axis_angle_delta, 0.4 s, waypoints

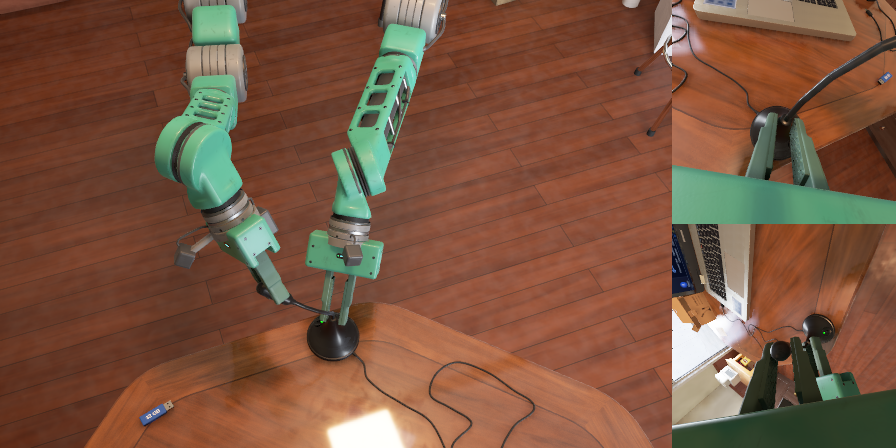R 683 -318 173, 53 25 -81, -77 -27 -58, 18. L 687 -240 53, 63 -39 -68, -53 -85 0, 18. Camera 1163 -400 1039, -54 19 -82, 33 94 0

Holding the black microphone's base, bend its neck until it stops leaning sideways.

right position: -1.0 1.6 1.1; rotation: -0.88 -0.47 -0.01 11.1; gripper: 1.4
left position: -0.1 -0.1 -0.3; rotation: -0.65 -0.54 0.54 0.1; gripper: 0.0
